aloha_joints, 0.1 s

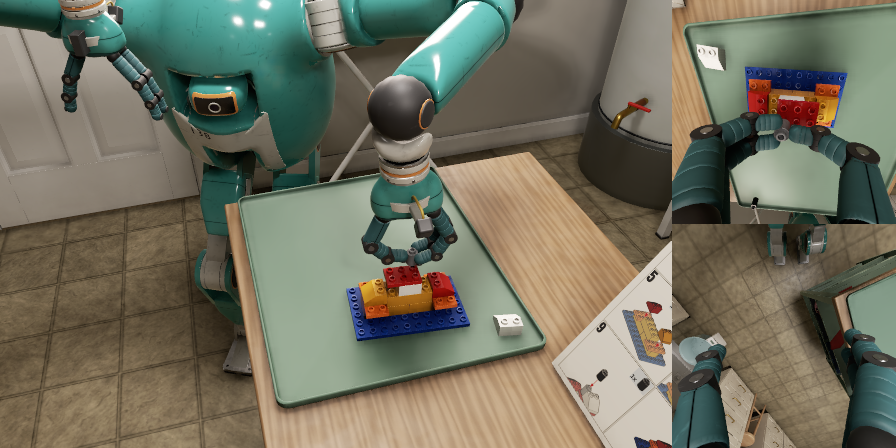R joints 135 61 -67 117 122 -98 1, 363 -80 210, 0 0 -100, 0 100 0, 126, tips 0 -75 146, 12 74 147, -12 74 147. L joints 131 85 -105 88 -74 88 -47, 537 397 95, -3 10 -100, 29 -95 -10, 6, tips 0 13 129, 12 -10 131, -12 -11 131. Torso joints 388. Base. Camera 1135 403 658, -75 -14 -64, -15 99 -3
[2.289, 1.485, -1.826, 1.538, -1.298, 1.527, -0.814, 0.05, 0.000, 0.013, 0.129, 0.012, -0.010, 0.131, -0.012, -0.011, 0.131, 2.354, 1.067, -1.177, 2.048, 2.125, -1.712, 0.011, 1.00, 0.000, -0.075, 0.146, 0.012, 0.074, 0.147, -0.012, 0.074, 0.147, 0.388, 0.000, 0.000, 0.000]

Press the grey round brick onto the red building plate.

[2.287, 1.485, -1.826, 1.539, -1.298, 1.525, -0.813, 0.00, 0.000, 0.008, 0.127, 0.012, -0.006, 0.129, -0.012, -0.006, 0.129, 2.354, 1.067, -1.177, 2.048, 2.125, -1.712, 0.011, 1.00, 0.000, -0.075, 0.146, 0.012, 0.074, 0.147, -0.012, 0.074, 0.147, 0.388, 0.000, 0.000, 0.000]
